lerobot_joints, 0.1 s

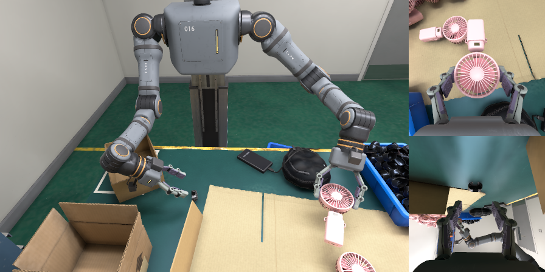R joints 30 -1 72 47 -108 91, 525 -49 80, -19 70 -69, -97 -23 3, 65. L joints 7 49 92 62 -63 160, 580 406 103, 57 -22 -79, -34 -94 1, 84. Torso joints 726. Camera 992 96 660, -78 -10 -62, -8 100 -5
{"right_j1.pos": 29.8, "right_j2.pos": -0.9, "right_j3.pos": 71.6, "right_j4.pos": 47.0, "right_j5.pos": -108.5, "right_j6.pos": 90.5, "right_grip.pos": 62, "left_j1.pos": 7.3, "left_j2.pos": 48.7, "left_j3.pos": 92.0, "left_j4.pos": 61.8, "left_j5.pos": -63.0, "left_j6.pos": 159.8, "left_grip.pos": 80, "t1.pos": 725.8}

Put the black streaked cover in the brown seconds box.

{"right_j1.pos": 29.4, "right_j2.pos": -1.3, "right_j3.pos": 70.9, "right_j4.pos": 46.4, "right_j5.pos": -107.7, "right_j6.pos": 89.8, "right_grip.pos": 62, "left_j1.pos": 7.2, "left_j2.pos": 48.8, "left_j3.pos": 92.1, "left_j4.pos": 62.0, "left_j5.pos": -62.8, "left_j6.pos": 159.8, "left_grip.pos": 70, "t1.pos": 725.8}
